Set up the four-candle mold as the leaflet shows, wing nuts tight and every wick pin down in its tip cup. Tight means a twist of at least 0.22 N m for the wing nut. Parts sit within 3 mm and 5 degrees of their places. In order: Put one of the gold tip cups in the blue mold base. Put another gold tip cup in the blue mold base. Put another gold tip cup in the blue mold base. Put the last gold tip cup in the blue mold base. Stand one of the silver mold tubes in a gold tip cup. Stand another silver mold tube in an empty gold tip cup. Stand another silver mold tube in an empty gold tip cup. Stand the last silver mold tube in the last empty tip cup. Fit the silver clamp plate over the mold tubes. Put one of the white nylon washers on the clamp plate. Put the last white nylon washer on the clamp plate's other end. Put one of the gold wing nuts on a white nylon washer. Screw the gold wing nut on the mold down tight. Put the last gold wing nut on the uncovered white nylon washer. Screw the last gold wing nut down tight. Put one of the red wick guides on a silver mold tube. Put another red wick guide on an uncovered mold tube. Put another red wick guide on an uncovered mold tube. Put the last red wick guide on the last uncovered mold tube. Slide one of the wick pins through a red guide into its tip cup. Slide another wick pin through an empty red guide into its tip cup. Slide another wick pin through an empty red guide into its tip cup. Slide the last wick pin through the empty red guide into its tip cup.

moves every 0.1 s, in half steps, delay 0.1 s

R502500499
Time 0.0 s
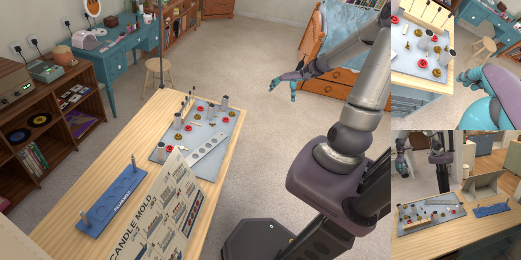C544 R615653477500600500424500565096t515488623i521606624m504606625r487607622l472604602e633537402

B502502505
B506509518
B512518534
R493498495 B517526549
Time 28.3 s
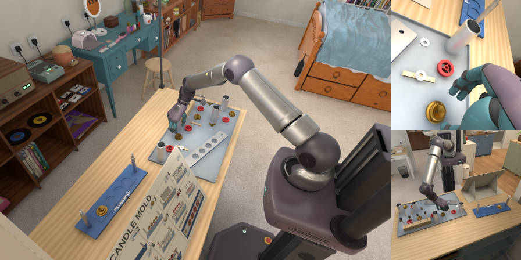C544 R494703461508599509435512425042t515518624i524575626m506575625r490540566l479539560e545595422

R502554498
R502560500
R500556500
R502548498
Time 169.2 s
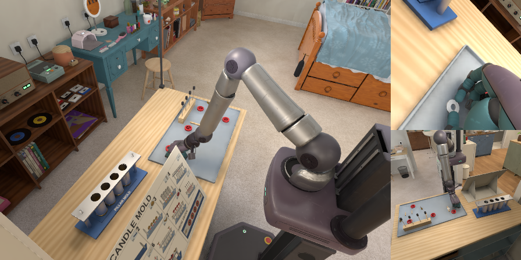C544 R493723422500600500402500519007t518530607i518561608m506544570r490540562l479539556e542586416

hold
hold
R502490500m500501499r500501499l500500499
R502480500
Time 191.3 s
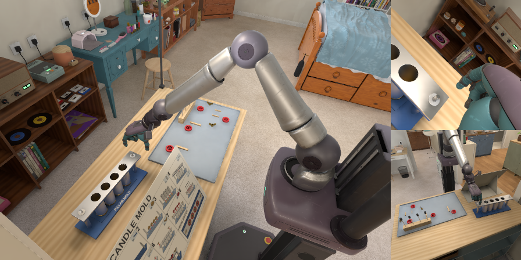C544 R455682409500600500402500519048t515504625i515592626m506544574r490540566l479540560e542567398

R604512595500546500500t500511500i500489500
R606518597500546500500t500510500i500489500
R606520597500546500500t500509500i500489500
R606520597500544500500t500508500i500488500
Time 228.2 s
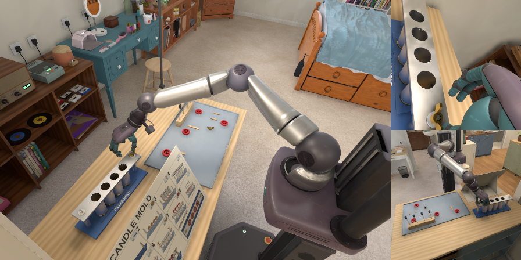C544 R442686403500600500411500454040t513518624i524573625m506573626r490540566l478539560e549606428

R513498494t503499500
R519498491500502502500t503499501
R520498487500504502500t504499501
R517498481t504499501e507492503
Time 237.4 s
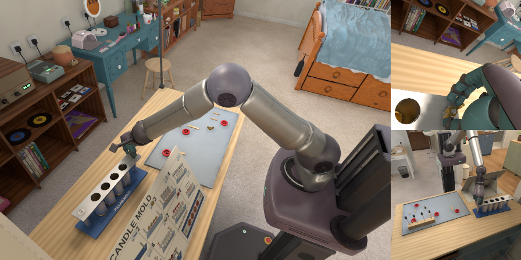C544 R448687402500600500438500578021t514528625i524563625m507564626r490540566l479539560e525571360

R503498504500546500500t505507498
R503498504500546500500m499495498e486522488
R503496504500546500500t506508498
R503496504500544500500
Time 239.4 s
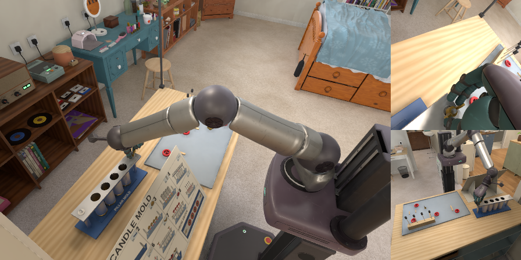C544 R447687402501600500500500600021t513529625i524563625m506565626r490540566l479539560e519582355

R504496501500500500500
R504496501500488500500t514515495
R504496501500476502500t514516495m499489495
R504490501500476502500t514516495m499489495
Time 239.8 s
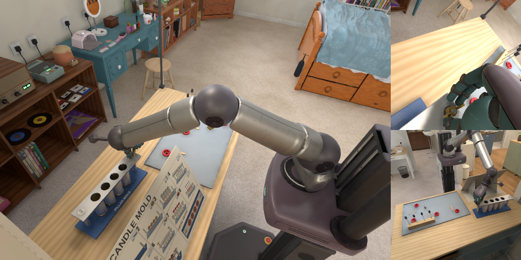C544 R447687402501600500496500600020t515529625i524563625m506565626r490540566l479539560e519582355

R502480502m499489495
R500470502
R500460502t510516495m499489495
R500458502
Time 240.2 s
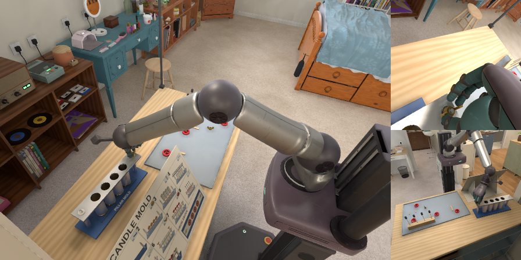C544 R448685402500600500487500599019t517529625i524563625m506564625r490540566l479539560e521578355

R500464502500502500500t509515495m499489495
R502482502t496498501m500501501
Rt490488504m501508504
R502496500t490487504m501509504
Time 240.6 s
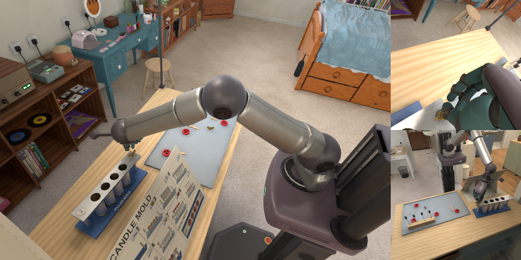C544 R447680402500600500488500599003t524541621i524563625m505556622r490540566l479539560e523576355

hold
Rt497496501
hold
R516502512t499495500i500504500m500505500
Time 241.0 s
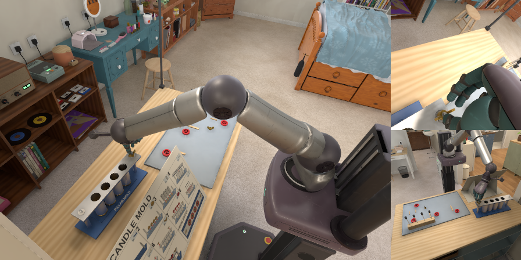C544 R447679402500600500488500599018t516530625i524563625m506563625r490540566l479539560e523576355

R539506532500502500500
R568510556500504500500e514476522
R589514577500506500500
R603520587500506500500
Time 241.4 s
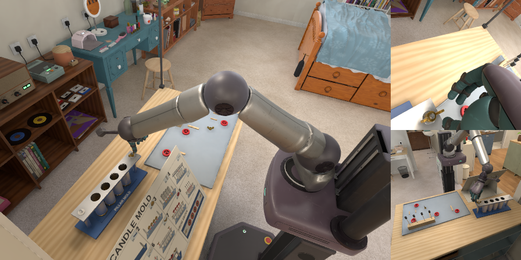C544 R454681408500600500489500599026t515526624i524567625m506568625r490540566l479539560e524574356

R610520592500506500500
R612522592500506500500
R612520594500506500500
R612522594500506500500
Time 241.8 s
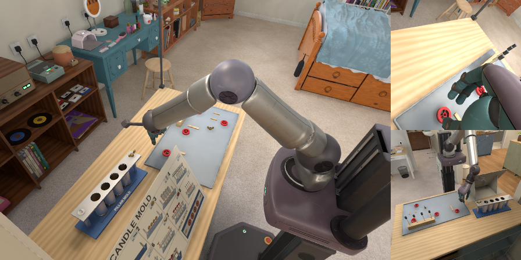C544 R473685425500600500493500600026t515526624i524567625m506568625r490540566l479539560e527568362

R612520596500508500500
R612520596e507498545
R614520593500506500500e506502550
R614522593500506500500e504508552
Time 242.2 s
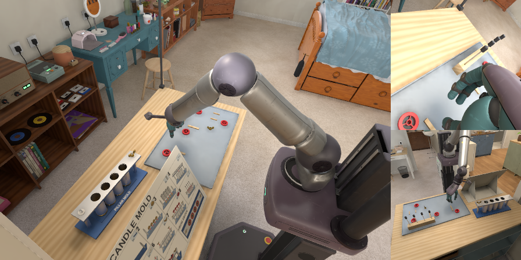C544 R489688439500600500496500600026t515526624i524567625m506568625r490540566l479539560e528568367

R614522593500508500500
R612522592
R612520594500506500500
R612522594500506500500
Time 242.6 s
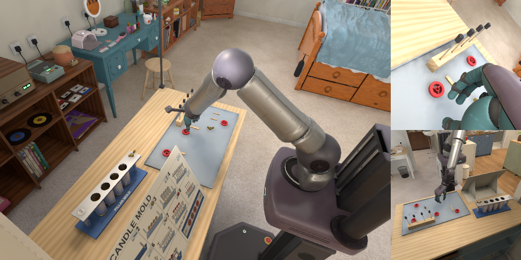C544 R508692454500600500500500600026t515526624i524567625m506568625r490540566l479539560e529569376

R612522594500508500500
R612524592500508500500
R609530590500506500500
R598538582502506502500
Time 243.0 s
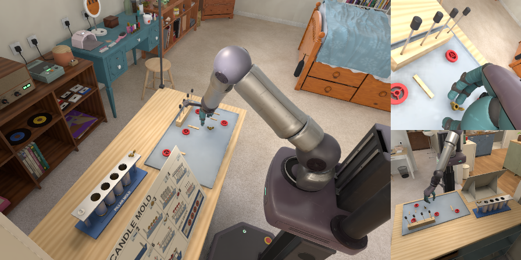C544 R526696470501600499504501600026t515526624i524567625m506568625r490540566l479539560e530573388

R579550564502506502500
R554546544
R530530522500502500500
hold
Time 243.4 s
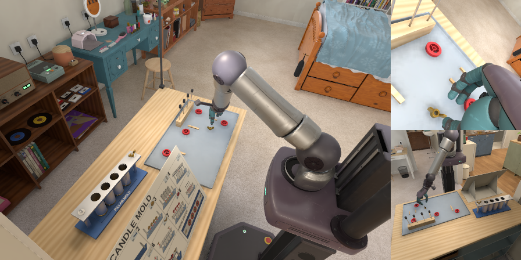C544 R538704480500600500507500600026t515526624i524567625m506568625r490540566l479539560e531582399

hold
hold
hold
R498518500
R496536501
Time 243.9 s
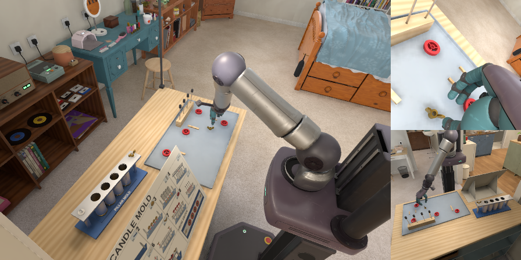C544 R539705481500600500507500600026t515526624i524567625m506568625r490540566l479539560e531583400

R494554499
R494558501
R498556498e471568494
R500548500
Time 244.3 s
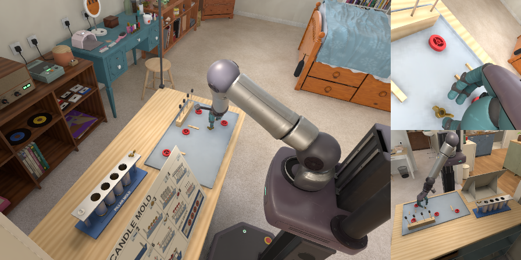C544 R538712481500600500507500600026t515526624i524567625m506568625r490540566l479539560e528591400

R502530498
hold
hold
R502500500
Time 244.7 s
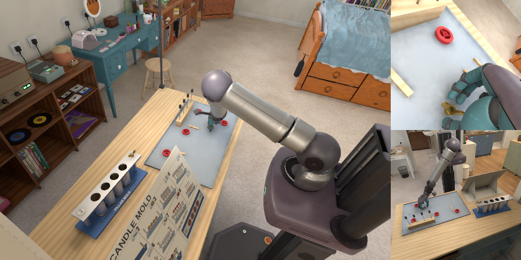C544 R538718481500600500507500600026t515526624i524567625m506568625r490540566l479539560e525598400

hold
hold
Rt500506500i500495500m500496500
hold
Rt500506500i500495500m500496500
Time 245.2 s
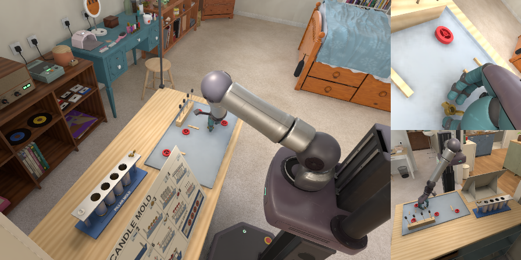C544 R538719481500600500507500600022t515528624i524565625m506566625r490540566l479539560e524599400

Rt500505500i500495500m500496500
Rt500505500i500495500m500496500
Rt500505500i500495500m500496500
Rt500501500i500498500m500496500
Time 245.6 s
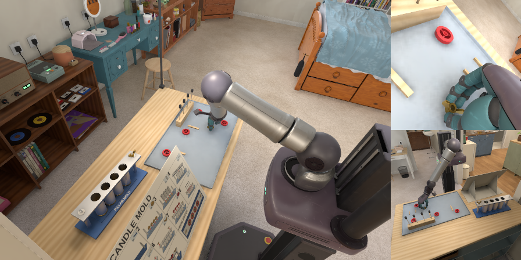C544 R538718481500600500507500600011t515534625i524560626m506561625r490540566l479539560e524599400

Ri500500499m500496500
Rt500503499i499497499m500500499
Rt501509498i499495499m500499499r500500499l500500499
Rt501515496i499492498m500497498r500500497l501500497
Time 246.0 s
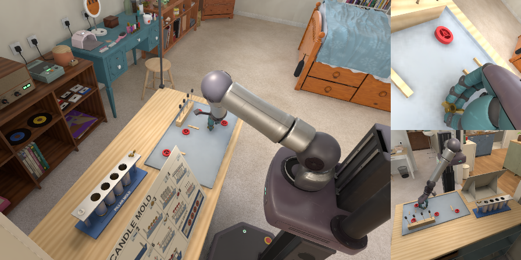C544 R538718481500600500507500600010t515534625i524559625m506559625r490540566l479539560e525599400

Rt502515495m500495498
Rt502511497i499494498r500500497l501501497
Rt502510497r500500497l501500497
hold
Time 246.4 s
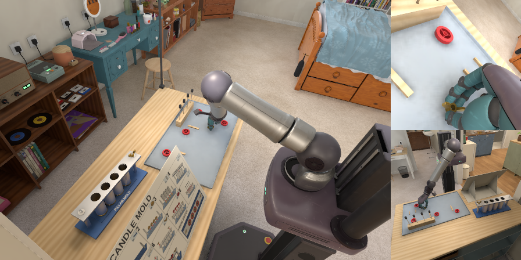C544 R538718481500600500507500600007t514536625i524558626m506559625r490540563l479539556e524599400

Rr500500497l500500498
hold
Rr500501497l500500498
R499496496
R492476485500498500500r500501498l500501498
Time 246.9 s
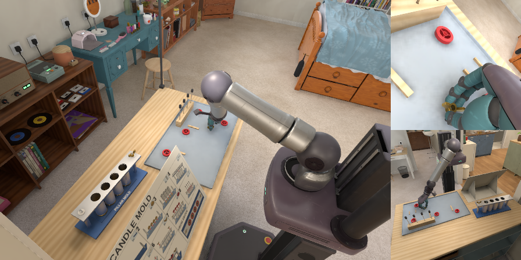C544 R538718481500600500507500600007t514536625i524558626m507559625r490540559l479539553e524599400

R477454471500496500500
R455440446500490500500r500501498
R437438421500486500500
R424438405500482500500r499501499l500501499
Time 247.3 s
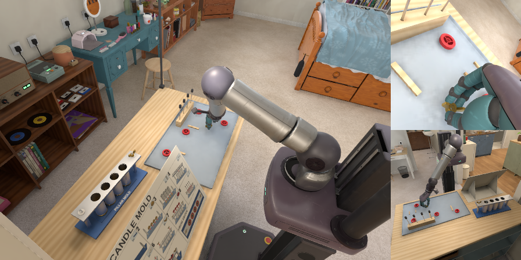C544 R533712476500600500504500600007t515536625i524558626m507559625r490541557l479540552e524593395

R419438397500482500500
R419438397500482500500
R419440397500480500500
R419440397500480500500t503512496i498493498m499494498r500501499
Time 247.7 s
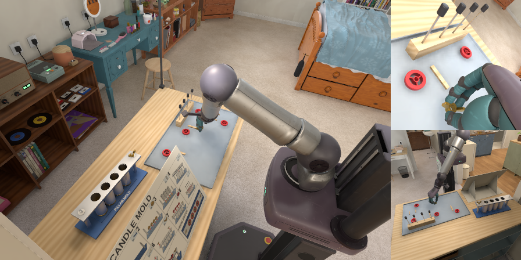C544 R519701459500600500493500600007t515536625i524558626m507559625r490542556l478541551e522582379

R419440397498480500500t503510497i498494498m499495498
R417438398498480500500
R419438399498482500500t502510497
R417440400500482500500e543438449
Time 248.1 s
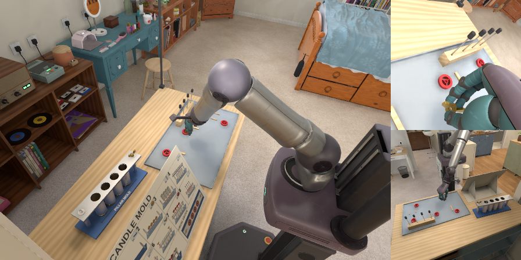C544 R503690440500600500480500598007t515536625i524558626m506559625r490543556l478541551e527568362

R417442398500482500500e544442457
R417444398500480500500e543450463
R415448396500480500500
R414454394500480500500
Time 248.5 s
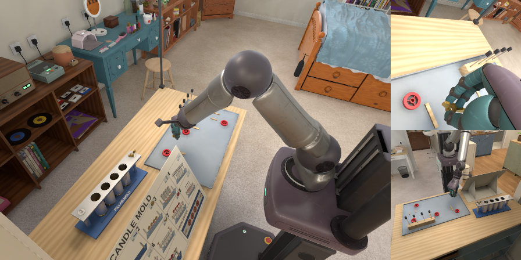C544 R491682425500600500471500596007t515536625i524558626m506559625r490543556l478541551e533561356

R412460392498480500500
R412470392498480500500t501510497
R412476390498478500500
R412484390500478500500
